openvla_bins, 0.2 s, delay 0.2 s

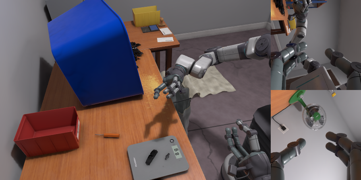R 103 18 783, -51 57 -64, 66 -21 -72, 38, tips 0 -28 146, 12 27 147, -12 27 147. L 311 119 629, -18 -79 59, 8 -61 -79, 34, tips 0 26 146, 12 -24 147, -12 -24 147. Camera 1512, -8 -76 -64

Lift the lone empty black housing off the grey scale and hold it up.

128 132 125 150 101 153 78 128 128 128 128 128 128 128 128 128 129 129 133 140 147 119 69 128 128 128 128 128 128 128 128 128
